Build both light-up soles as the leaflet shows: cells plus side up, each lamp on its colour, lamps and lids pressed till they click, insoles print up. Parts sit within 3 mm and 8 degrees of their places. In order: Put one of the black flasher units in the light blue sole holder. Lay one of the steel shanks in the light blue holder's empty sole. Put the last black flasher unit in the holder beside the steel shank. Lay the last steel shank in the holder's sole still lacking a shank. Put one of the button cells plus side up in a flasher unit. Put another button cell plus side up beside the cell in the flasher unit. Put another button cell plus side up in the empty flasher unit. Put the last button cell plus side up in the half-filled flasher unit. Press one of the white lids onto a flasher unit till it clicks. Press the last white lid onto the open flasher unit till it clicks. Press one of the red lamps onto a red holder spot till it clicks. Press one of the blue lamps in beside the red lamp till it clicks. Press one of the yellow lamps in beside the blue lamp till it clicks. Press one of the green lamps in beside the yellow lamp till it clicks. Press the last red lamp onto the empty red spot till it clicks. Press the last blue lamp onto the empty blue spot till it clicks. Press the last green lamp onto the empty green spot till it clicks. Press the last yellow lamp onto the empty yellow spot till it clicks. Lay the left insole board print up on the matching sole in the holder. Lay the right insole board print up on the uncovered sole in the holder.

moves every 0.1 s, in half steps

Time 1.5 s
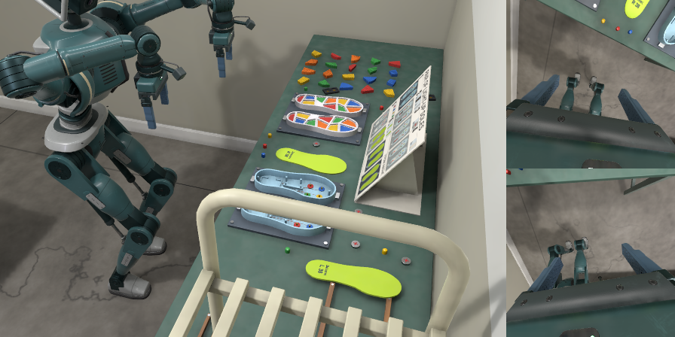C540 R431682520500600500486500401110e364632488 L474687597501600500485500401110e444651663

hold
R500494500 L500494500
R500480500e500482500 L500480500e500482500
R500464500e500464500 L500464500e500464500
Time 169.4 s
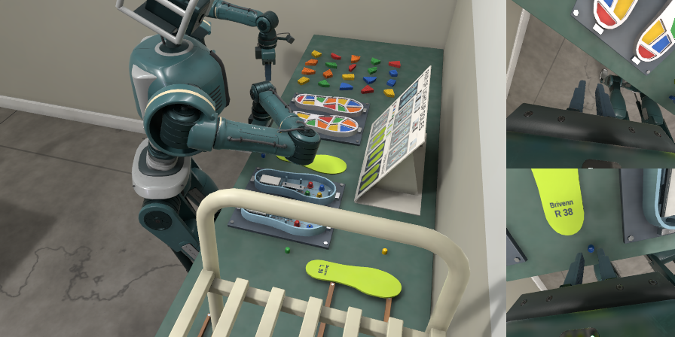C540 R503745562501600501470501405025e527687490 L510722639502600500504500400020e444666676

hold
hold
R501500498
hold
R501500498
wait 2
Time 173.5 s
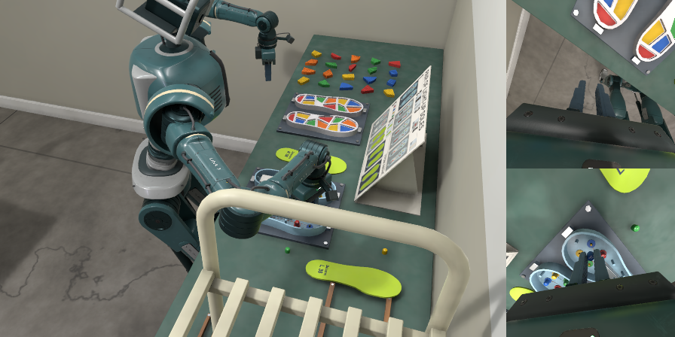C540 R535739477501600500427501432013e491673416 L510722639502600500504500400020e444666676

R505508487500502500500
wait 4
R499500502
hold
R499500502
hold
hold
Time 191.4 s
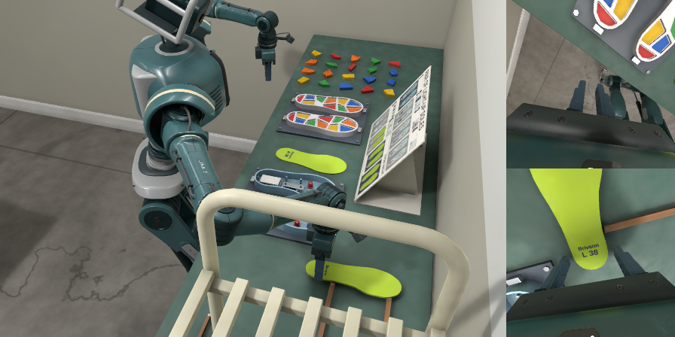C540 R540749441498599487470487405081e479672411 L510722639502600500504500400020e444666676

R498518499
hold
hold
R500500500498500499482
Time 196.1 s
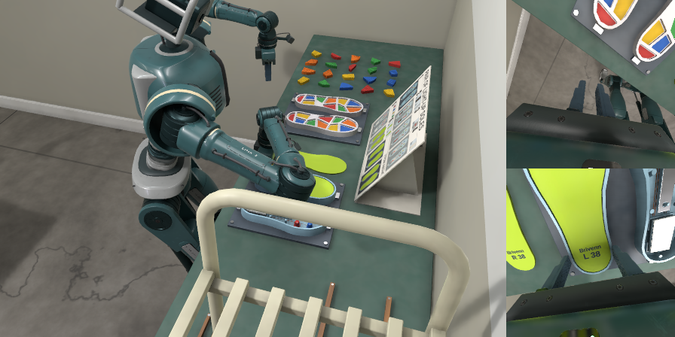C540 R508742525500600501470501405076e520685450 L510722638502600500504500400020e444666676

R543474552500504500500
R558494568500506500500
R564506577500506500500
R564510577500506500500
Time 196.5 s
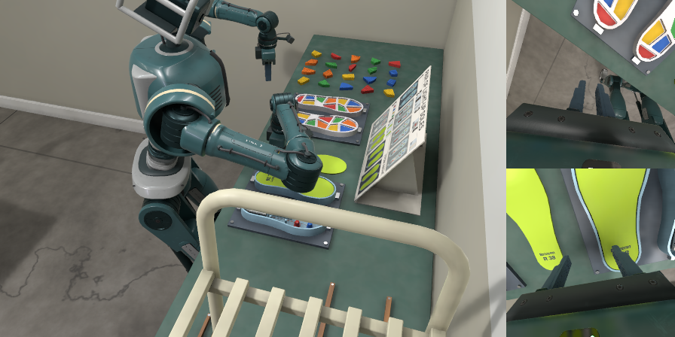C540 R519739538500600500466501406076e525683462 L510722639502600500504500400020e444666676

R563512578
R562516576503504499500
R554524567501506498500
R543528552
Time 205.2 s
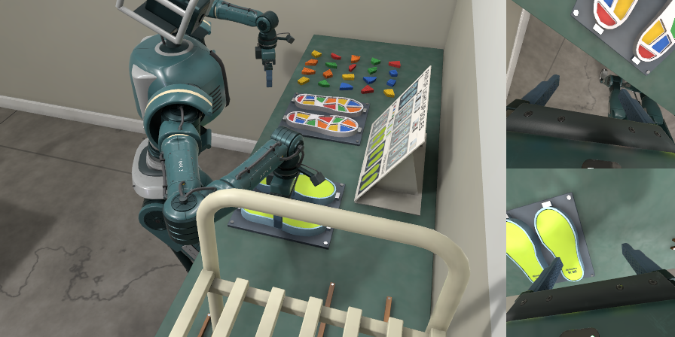C540 R516718463501600500470500405110e465666407 L510722639502600500504500400110e444666676

hold
hold
hold
hold
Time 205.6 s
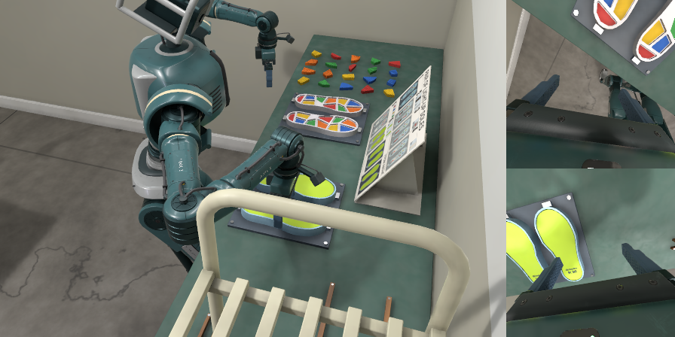C540 R516718463501600500470500405110e465666407 L510722639502600500504500400110e444666676

done
